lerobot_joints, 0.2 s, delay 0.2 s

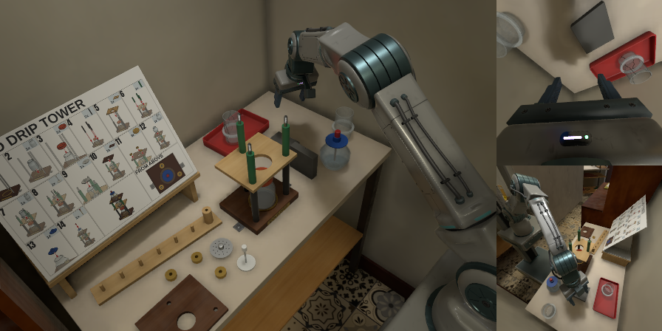R joints 6 50 -26 70 28 44 -13, 728 -248 152, 33 -13 -94, 40 92 2, 70. Torso joints 434. Camera 88 473 844, 54 -46 -70, -69 -72 -7
{"j1.pos": 6.3, "j2.pos": 50.1, "j3.pos": -25.7, "j4.pos": 70.2, "j5.pos": 27.9, "j6.pos": 44.2, "j7.pos": -13.2, "grip.pos": 64, "t1.pos": 433.8}

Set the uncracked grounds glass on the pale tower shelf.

{"j1.pos": 7.9, "j2.pos": 50.6, "j3.pos": -35.0, "j4.pos": 71.6, "j5.pos": 27.8, "j6.pos": 53.3, "j7.pos": 6.8, "grip.pos": 64, "t1.pos": 433.8}
